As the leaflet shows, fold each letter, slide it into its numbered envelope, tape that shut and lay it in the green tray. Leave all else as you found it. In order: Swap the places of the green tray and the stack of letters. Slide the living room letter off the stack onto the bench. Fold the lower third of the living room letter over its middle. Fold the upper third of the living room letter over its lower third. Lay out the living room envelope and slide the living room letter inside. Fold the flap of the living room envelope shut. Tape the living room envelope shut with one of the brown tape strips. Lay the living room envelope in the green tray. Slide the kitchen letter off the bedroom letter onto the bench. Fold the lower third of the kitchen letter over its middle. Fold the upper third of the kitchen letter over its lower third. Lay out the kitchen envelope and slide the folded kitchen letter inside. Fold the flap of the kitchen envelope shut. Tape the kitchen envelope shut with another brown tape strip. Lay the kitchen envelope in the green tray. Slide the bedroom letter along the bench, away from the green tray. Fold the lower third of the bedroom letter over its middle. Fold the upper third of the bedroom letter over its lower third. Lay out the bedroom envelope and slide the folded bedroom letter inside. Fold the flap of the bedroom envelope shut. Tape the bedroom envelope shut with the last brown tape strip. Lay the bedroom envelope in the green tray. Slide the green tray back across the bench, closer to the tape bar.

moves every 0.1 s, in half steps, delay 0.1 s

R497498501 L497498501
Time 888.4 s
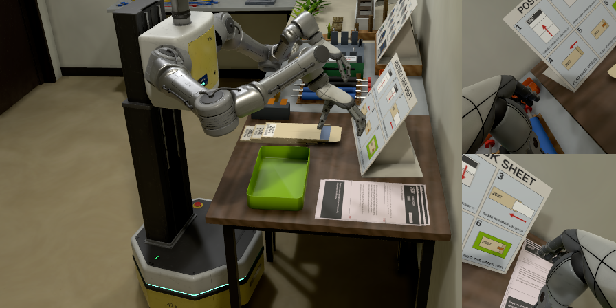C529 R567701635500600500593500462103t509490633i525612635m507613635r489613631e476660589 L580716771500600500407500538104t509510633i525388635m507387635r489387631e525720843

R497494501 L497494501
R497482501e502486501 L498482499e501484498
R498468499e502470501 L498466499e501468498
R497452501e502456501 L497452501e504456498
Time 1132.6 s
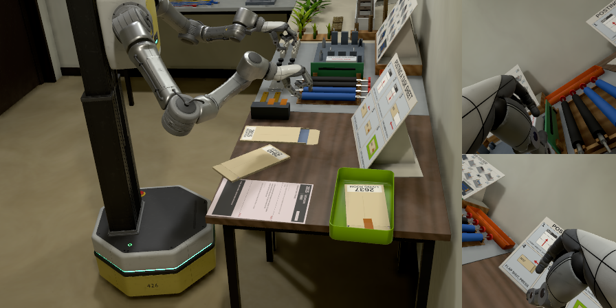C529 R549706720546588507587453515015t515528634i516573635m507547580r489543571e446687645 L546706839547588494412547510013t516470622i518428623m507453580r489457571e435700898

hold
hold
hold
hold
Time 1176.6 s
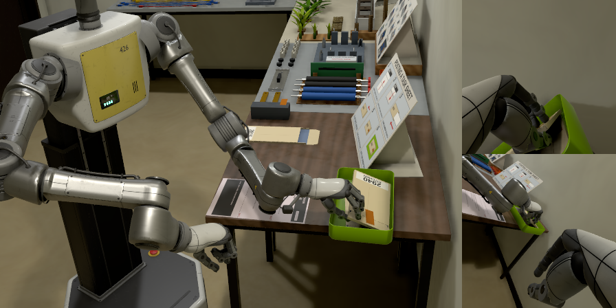C529 R476713500521597512585476547004t516535634i517566636m507547580r489543571e365643502 L565734567556583504419554520016t515470635i525438636m506437635r489440631e480707651

Lt499507499m500488500r500486500
Lt499508500i500490500m500488500r500488500
Lt499507500i500494500m500490500r500490500
Lt499504500
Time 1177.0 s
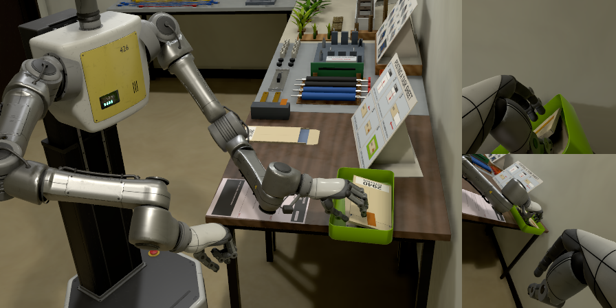C529 R476713500521597512585476547004t516535634i517566636m507547580r489543571e365643502 L565734567556583504418554520040t514478634i525421635m506423635r489423631e480707651

Lt500501500m500498500
hold
Lt500499500
L498500503501500503500
L497504505501500510500
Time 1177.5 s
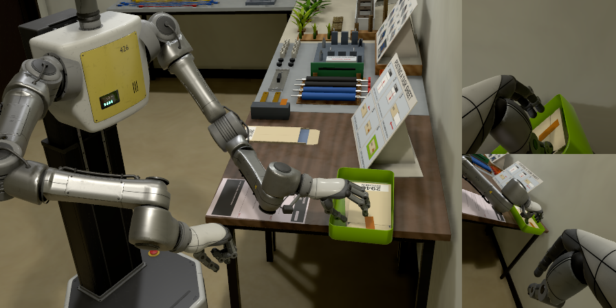C529 R476713500521597512585476547004t516535634i517566636m507547580r489543571e365643502 L565734567556583504418554520048t513482634i525417635m506417635r489417631e480707651

L498508503504500517500
L502510501505500518500
L504510500505500518500
L507510500504500517500
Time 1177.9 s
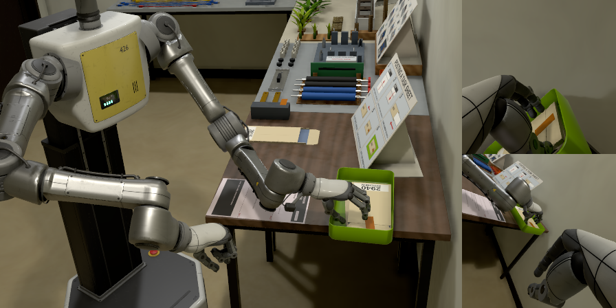C529 R476713500521597512585476547004t516535634i517566636m507547580r489543571e365643502 L565736567546588506413544522048t513481634i525417635m506417635r489417631e480706649

L507510500504500517500
L506512502504500517500
L504510500504500519500
L504506500505500522500
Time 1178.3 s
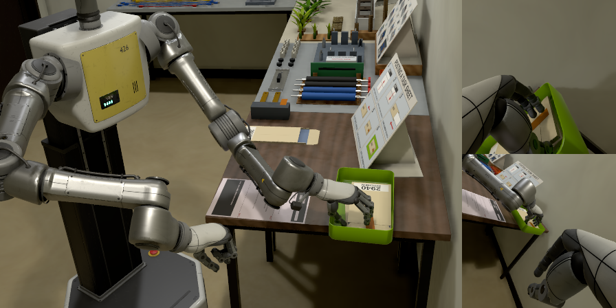C529 R476713500521597512585476547004t516535634i517566636m507547580r489543571e365642502 L566739567537593509409534523048t513481634i525417635m506417635r489417631e481703646

L501490503503500518500
L494462506
L487438506501500503500
L486424508e512490500
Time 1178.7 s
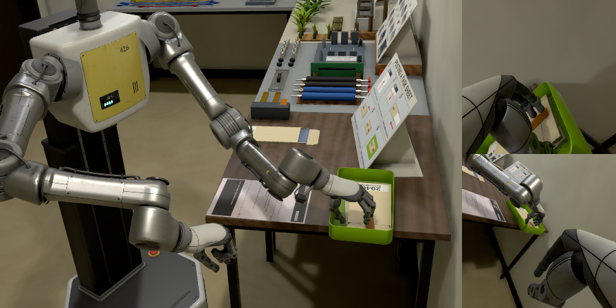C529 R476713500521597512585476547004t516535634i517566636m507547580r489543571e365642502 L565736567525596511405522523048t513481634i525417635m506417635r489417631e482700643

L480422506501500498500e511492502
L472422511500500496500e514496511
L451432514498500492500e518506528
L426450519497500486500e519516548
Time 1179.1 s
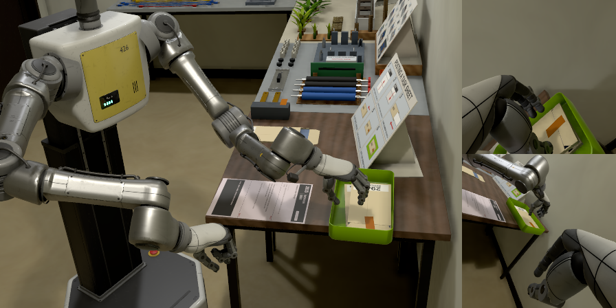C529 R476713500521597512585476547004t516535634i517566636m507547580r489543571e365642502 L561722568527596511406524524048t513481634i525417635m506417635r489417631e483700645

L405472523496500481500e504530553
L395488523496498476500e481540545
L392496524494498475500
L391498523494500475500
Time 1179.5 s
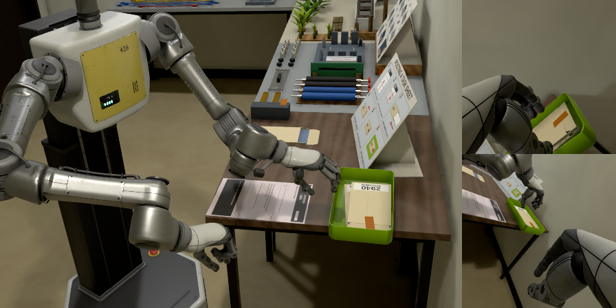C529 R476713500521597512585476547004t516535634i517566636m507547580r489543571e365643502 L541714572542590507411540522048t513481634i525417635m506417635r489417631e484706656

L400498524495500478500
L416498520497498482500
L444500514498498489500e482514510
L474500507499500494500
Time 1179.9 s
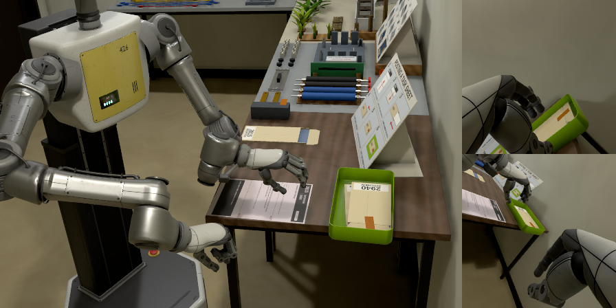C529 R476713500521597512585476547004t516535634i517566636m507547580r489543571e365643502 L523713576555583504418553520048t513481634i525417635m506417635r489417631e475715662

hold
hold
hold
L498498503 B497501504
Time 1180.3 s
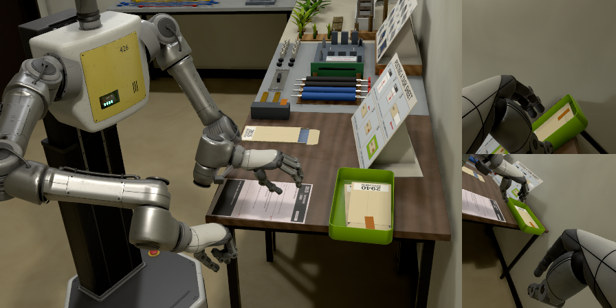C529 R476713500521597512585476547004t516535634i517566636m507547580r489543571e365643502 L521714576556583503419555520048t513481634i525417635m506417635r489417631e474715663

B488504516
B476507533
B464510549
B456513561
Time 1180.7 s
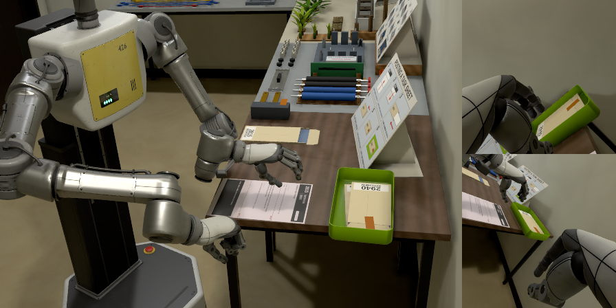C529 R482713512520597514582476552004t516535634i517566636m507547580r489543571e369642506 L522714591556583508417554515048t513481634i525417635m506417635r489417631e471715671

B451514567
B450514568
B453513563
B461511554
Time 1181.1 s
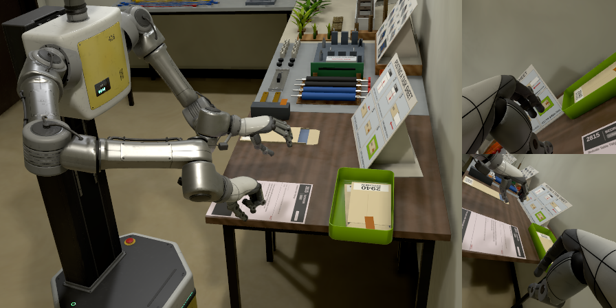C529 R494712551518597517570476567004t516535634i517566636m507547580r489543571e385642522 L519714637553583517416554499048t513481634i525417635m506417635r489417631e454715704

B472508539
B485505521
hold
hold
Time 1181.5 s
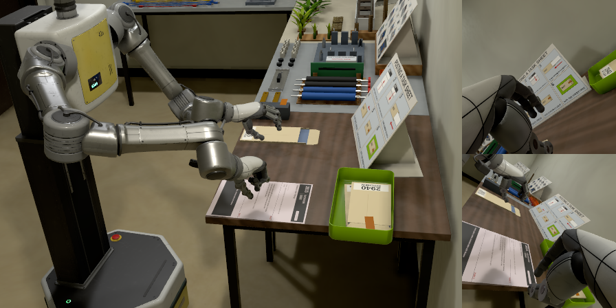C529 R498712571516597518564476573004t516535634i517566636m507547580r489543571e393643535 L514713659552583522417555491048t513481634i525417635m506417635r489417631e441715723

hold
hold
hold
hold
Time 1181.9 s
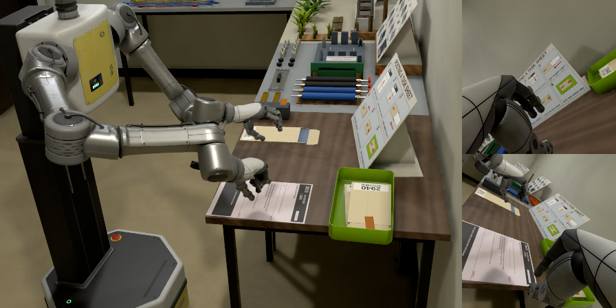C529 R498713571516597518564476573004t516535634i517566636m507547580r489543571e393643535 L514714658552583523417554491048t513481634i525417635m506417635r489417631e441715723

hold
R497500505499502502500 L501500498499502502500t500501500i500499500m500499500r500499500
R483500523491514506500t500497500i500503500 L502506482494510510500t499504500i500496500m500495500r500495500
R470500543482526510500t499493500i500507500 L505514465487520520500t499507500i500492500m500492500r500492500
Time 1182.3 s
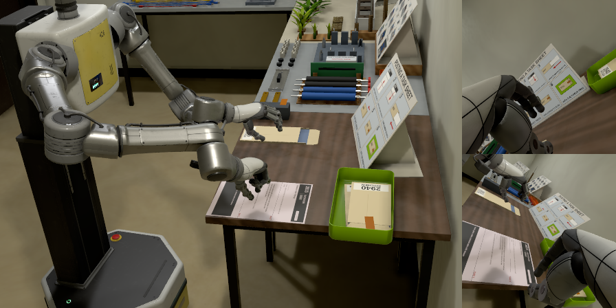C529 R497713571515597517565477572005t516535634i517566636m507547580r489543571e393642535 L514714657551583521416553492048t513482634i525417635m506417635r489417631e441715723

R465498551482530510500t499490500i500510500 L504516460483524523500t498510500i500490500m500490500r500490500
R466498550485526509500t498489500i499511500 L505516463484522521500t498511500i500489500m500490500r500489500e514490500
R466502550486524510500 L506516464485520519500t498511500i500489500m500489500r500489500e530482509
R461506558484528511500 L508518458485524524500t498511500i499489500m500489500r500489500e541474517
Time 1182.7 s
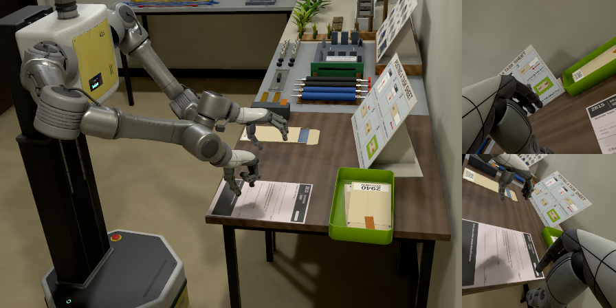C529 R491713580509600502579491560021t514524634i516577636m507547580r489543571e393627534 L515718648539592506408539501072t511493634i525404635m506405635r489404631e441715722

R455506564481538507500 L509522449482530529500t498511500i499490500m500489500r500490500e549466519
R453504567483544496500 L510524443480532532500t498511499i500490500m500489500r500491500e554460520
R450506568488544485500 L512524444477532533500t499510498i500490499m500489499r500489499e541466510
R452506560496538473500 L512526444477532533500t499510496i500490496m500489497r500489497e527474498
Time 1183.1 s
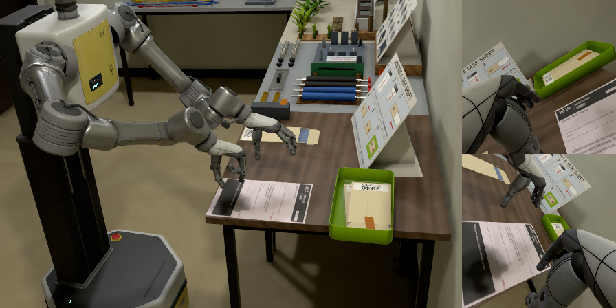C529 R481715592505599489593499537025t514522634i516579636m507547580r489543571e391636533 L517724636519598489404521516101t509508633i525390635m506390635r489391631e451708725

R458506551499532464500 L511528441477534533500t499511495i500490495m500489495r500488495
R462508542503526457500 L512534444478532531500t499511494i500493494m500489493r500489493
R465510537506524454500 L511544450480528528500t499512495i500491494m500489493r500489492
R466512535506522454500 L507554467485518519500t499512494i500487489m500489491r500490492e514484490
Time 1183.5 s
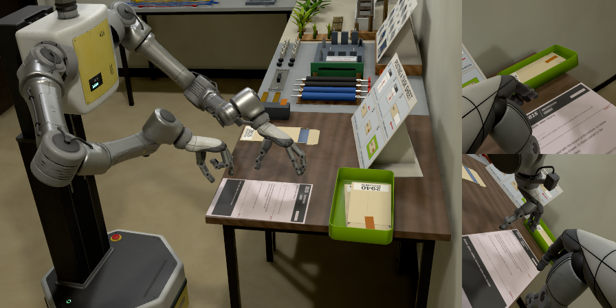C529 R474716602528595486595474515025t514522634i516579636m507547580r489543571e385656534 L518731623492596474407502537104t508521628i525380631m506376629r489376625e456703723

R466512535504520453500 L504558486t499511492i500486489m500489491r500489491e511490502
R468512536504520453500 L502544501t499510491i500486488m500490490r500489491e503498507
R468514536504522453500 Lt499508493i500488489m500490490r500489490
R468514536503522454500 L498502503498500499500t500505495
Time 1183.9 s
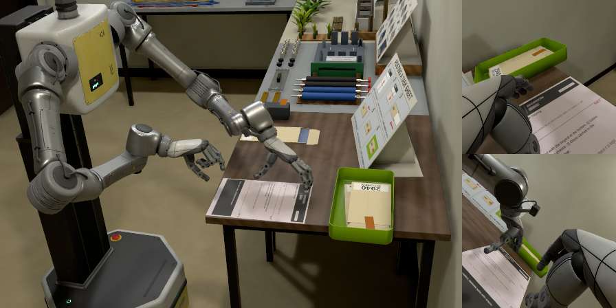C529 R468717609556581484583443500025t514522634i516579636m507547580r489543571e376679540 L519741620485594470409498542104t506535618i525364617m506363617r488362614e458701722

R469516535503522454500 Lt500503497
R471524534505520456500e479584563
R474536533503520457500e485576564
R481550526502514471500e490556553
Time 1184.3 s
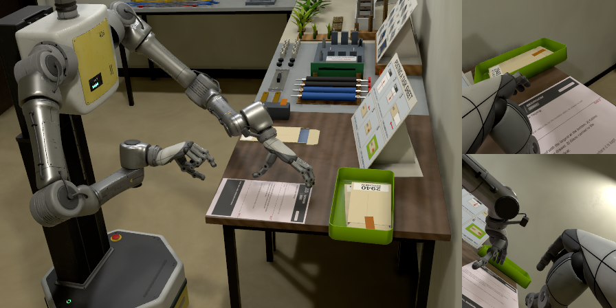C529 R463720615576561477559420486025t514522634i516579636m507547580r489543571e369699552 L519741620485594470409499542104t506539615i525358612m506358612r488357608e457701722

R491560514e492534535
R498548503499502497500e496516517
hold
R499504502
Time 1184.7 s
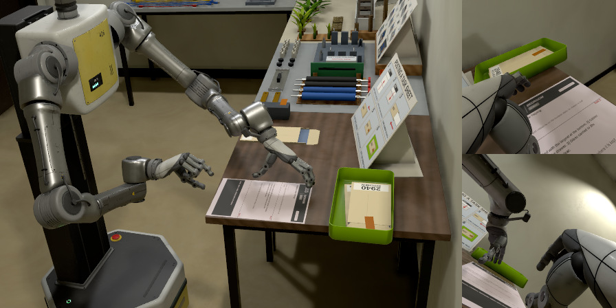C529 R461729617581553473550415483025t514522634i516579636m507547580r489543571e367708560 L519741620485594470409499542104t506539615i525358612m506358612r488357608e457701722

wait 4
L498498503
hold
hold
hold
L501512506
L502528508
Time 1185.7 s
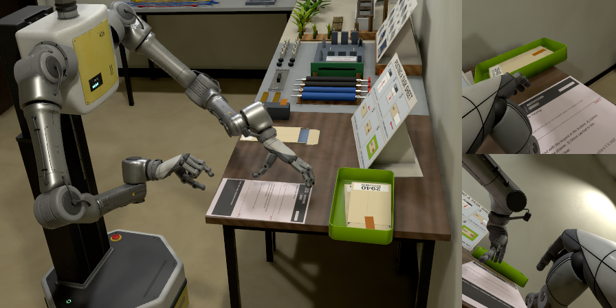C529 R461730617580553473550415483025t514522634i516579636m507547580r489543571e367708560 L519741620485594470409499542104t506539615i525358612m506358612r488357608e457702723

L502534508500498500500
L500530504
L498526503
L498522503
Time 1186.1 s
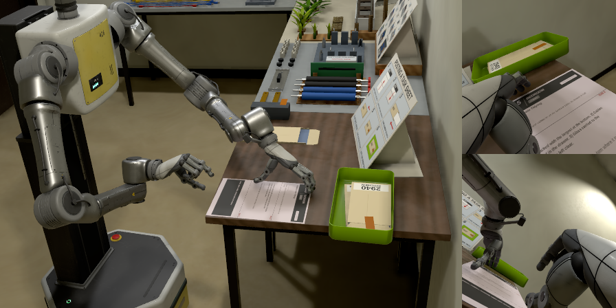C529 R461730617580553473550415483025t514522634i516579636m507547580r489543571e367708560 L519748621485594470409499541104t506539615i525358612m506358612r488357608e456703722

L498514503
L497508505
L488506519m500500501
L479506537r499502501
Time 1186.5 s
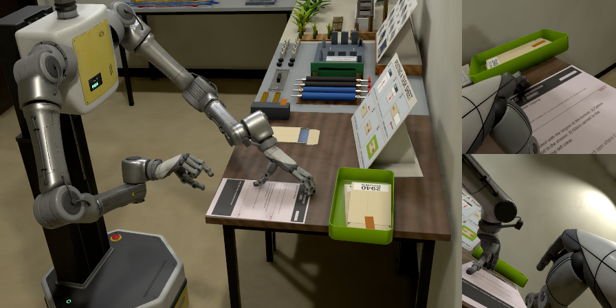C529 R461730617580553473550415483025t514522634i516579636m507547580r489543571e367708560 L519750621485594470409499541104t506539614i525358612m507357611r489356607e455704722

L468506553r499502502
L463506562m499502501r499502502
L462506564r499502502
L461506565m498502501
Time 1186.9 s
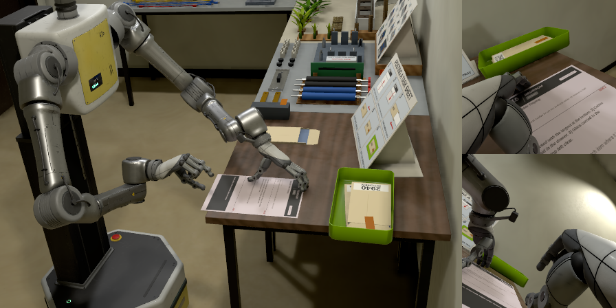C529 R461730617580553473550415483025t514522634i516579636m507547580r489543571e367708560 L514750630486594470409499541104t506539614i525358612m507356612r489356607e451708732

R499498502 L461506565r498503502e477514570
L461506565
L462506564m499502502
L466506557
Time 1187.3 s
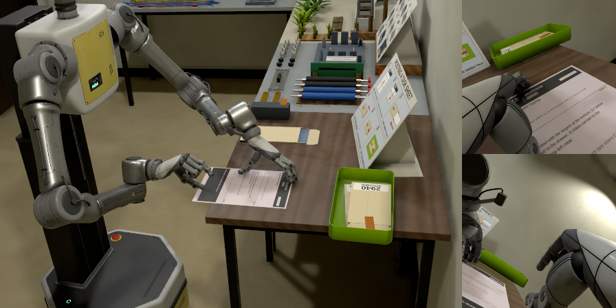C529 R461730617580553473550415483025t514522634i516579636m507547580r489543571e367708560 L506750643486594470409499541104t506539614i525358612m506357612r489356608e446712746

L479506537
hold
hold
hold
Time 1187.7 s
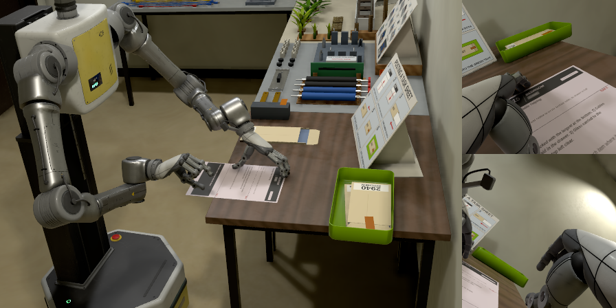C529 R461730617580553473550415483025t514522634i516579636m507547580r489543571e367708560 L502750650486594470409500541104t506539614i525358612m506357612r489357608e443713753

R482504521498500496500 L506486502496496500500r499502502
R462512545497502493500 L521468501493492496500
R444518566496502491500e487544551 L543464496488484490500m500500499
R433522579496502488500e486548562 L561472494485476483500m501499499r501499499
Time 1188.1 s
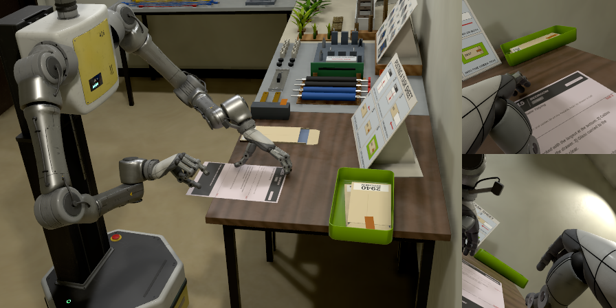C529 R456731623582550472548414484025t514522634i516579636m507547580r489543571e366711563 L506746650489594466407503537104t506539615i525358612m506359614r488359610e443713753

R430526584496502488500e481548571 L567482491484472480500r501498498
R436530582496504488500e481544575 L565488491483472482500
R460544570496502491500e493538571 L542508494489480488500
R491558556e504530562 L520526498495490492500
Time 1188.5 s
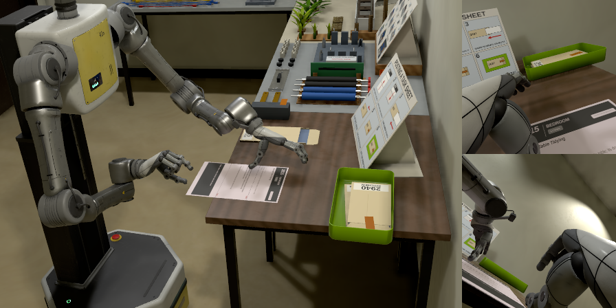C529 R444736638585543469540410485025t514522634i516579636m507547580r489543571e362720577 L518743648505590456403515520104t506539615i525358612m506358613r489357608e440716746

R522556533e516518546 L504524500
R541542514500500500500e527508529
R554520497 L500508500
R556500490
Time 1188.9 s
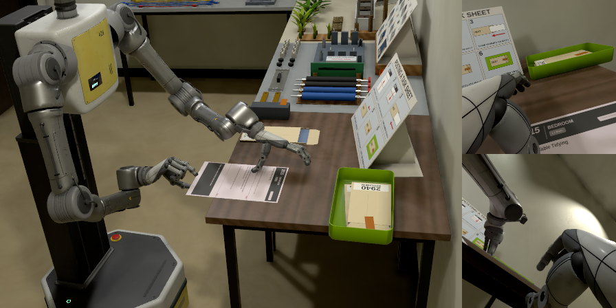C529 R449747646586540468537408486025t514522634i516579636m507547580r489543571e365725588 L521746647508589455403517516104t506540614i525358612m506358613r489357608e438717743

R537474490501500503500
R515454495502500504500
R507442497501500506500
R512438496501500506500e515488481
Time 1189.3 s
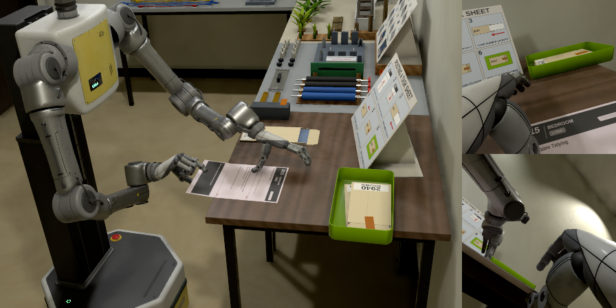C529 R455741644585542468539409485025t514522634i516579636m507547580r489543571e369724586 L521746647508589455403517516104t506540614i525358612m506358613r489357608e439717743

R526438493503500507500e525486480 L499506502
R537440490505500510500
R548446488506500513500t500501500
R556454486505500515500
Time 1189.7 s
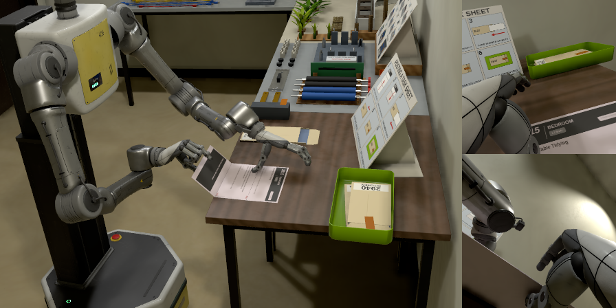C529 R461729642582549470546413483026t514521634i516579636m507547580r489543571e373721583 L521746647508589455403517516104t506540614i525358612m506358613r489357608e439717743

R565466484505500515500t500502500e540484492
R568480482506500516500e544482495
R571494481507500519500e543484496 Lt500499501
R568506482507500519500t500502499e538486500
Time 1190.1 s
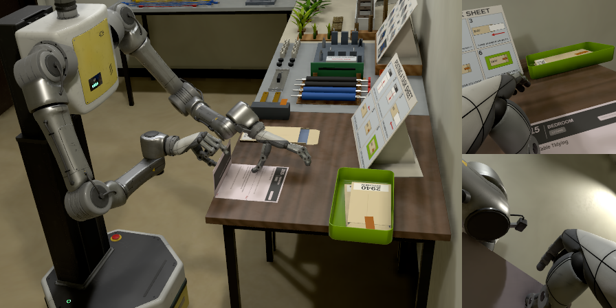C529 R473724639576558471554419480026t514521634i516579636m507547580r489543571e380718581 L521746647508589455403517516104t506540614i525358612m506358613r489357608e439717743

R566520482507500519500e534488503
R562532485508500521500t500502499e531490503
R552540486508500521500
R542540489507500519500 L500504500
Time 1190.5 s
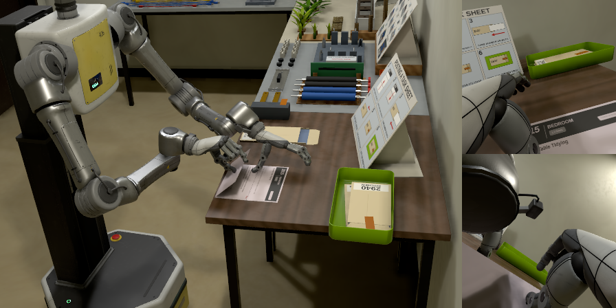C529 R487728636567570475566429476024t514523634i516579636m507547580r489543571e388716582 L521746647508589455403517516104t506540614i525358612m506358613r489357608e439717743

R523526493504500512500t500499500 L508490498
R507508497 L522476495
R498500499t500499501 L539478491
Rt500499501 L545488488
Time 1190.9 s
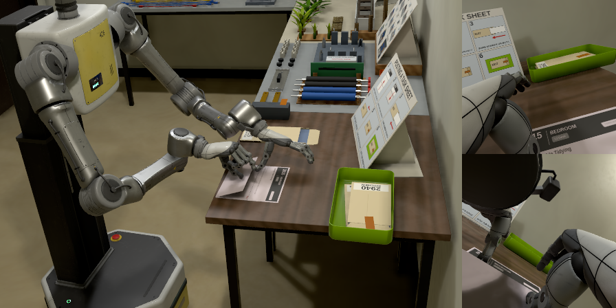C529 R493734634560577477572436473024t514523633i516579636m507547580r489543571e390715583 L525743647509589455403518516104t506539615i525358612m506358613r489357608e440717743

Rt500499501 L534510491t500501499
L518526495
Rt500498500 L503522499
L499508502
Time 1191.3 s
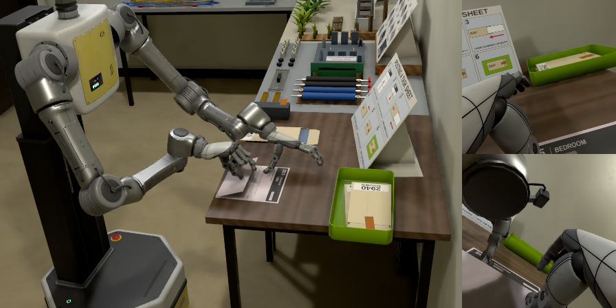C529 R493734634560577477572436473024t514523634i516579636m507547580r489543571e390715583 L531745645509589455403518516104t506540614i525358612m507358613r489357608e444714739

Rt500499500
hold
hold
R494504487506488509500t500502500i500496500
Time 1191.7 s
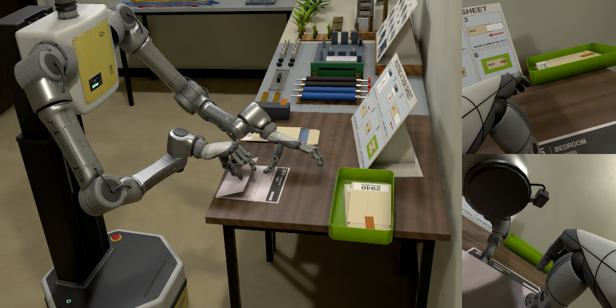C529 R493734634560577477572436473025t514521634i516579636m507547580r489543571e390715583 L531746645508589455403517516104t506540614i525358612m507358613r489357608e445714738

R487508473513476517500i500497500
R482510465514470523500t501507499i501493499m500500499r500500499e476458414
R481510467514468523500t501512498i502488497m500500497r500500497e481450414
R480510468516470524500t500502500i500500499m499500501r500500501e482444417
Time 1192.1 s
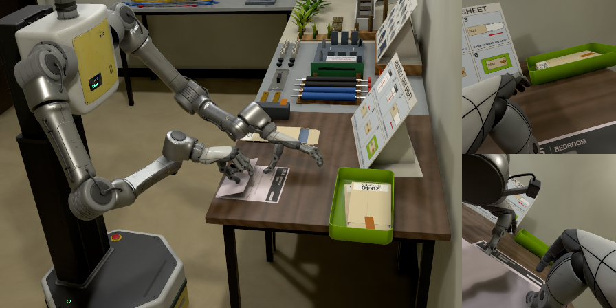C529 R490736630554584490581445480020t514524634i516576636m507547579r489543571e387711572 L531746645508589455403517516104t506540614i525358612m507358613r489357608e445714738

R478510472516470524500i499504501r500500501
R478512474516470524500t499494501
R479512477516468524500t499495501
R480512480516468524500 Lt500499500
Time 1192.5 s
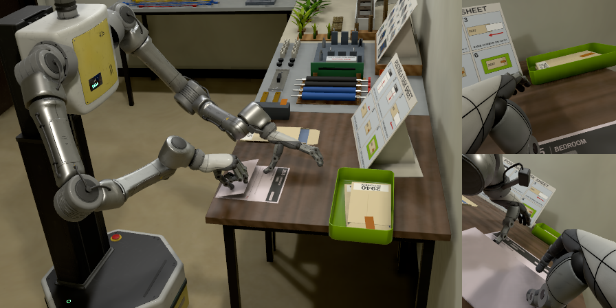C529 R485740625537592512593463496018t515527634i516576636m506547580r489543571e383699557 L531746645508589455403517516104t506540614i525358612m507358613r489357608e445714739

R479514482514470523500
R487520487512478519500
R495524492509486513500 L499502502
R499518497506492506500 L499484502t500499501e503498507
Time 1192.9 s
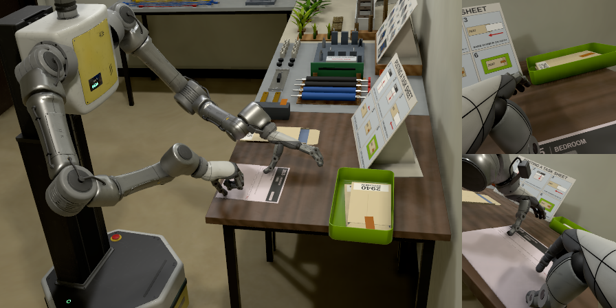C529 R481743622520594526597476511019t514525634i516576636m506547580r489543571e383687547 L531746645508589455403517516104t506540614i525358612m507358613r489357608e445714739

L493464500
L468456494496494491500
L437464491496490488500t500501499
R501514498498500499500t499496501 L411478486495486482500
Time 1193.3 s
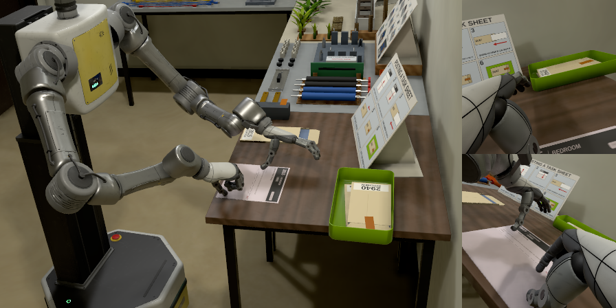C529 R481743622517594528597479513018t515527634i516576636m506547580r489543571e384684545 L527739644513588454403521513104t506539615i525358612m507358613r489357608e444714740

L401488484496484481500e410550485
Rt499495501 L398494482495484482500e424538497
L402496483495484482500e442526506
L414500486495486485500e461516509
